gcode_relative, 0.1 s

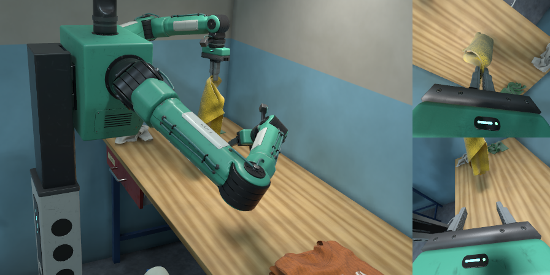R 486 -156 1077, 2 83 -56, 99 -9 -10, 71. L 543 176 1224, -3 -5 -100, -32 95 -4, 7. Base. Camera -349 -1418 1696, 45 81 -37, 89 -46 6

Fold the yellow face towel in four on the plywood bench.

T1 G91 G1 X1.3 Y0.4 Z1.5 A1.7 B-0.9 C0.7 S70.8
T2 G91 G1 X-1.5 Y-8.0 Z0.1 A0.3 B-0.4 C-3.7 S4.7
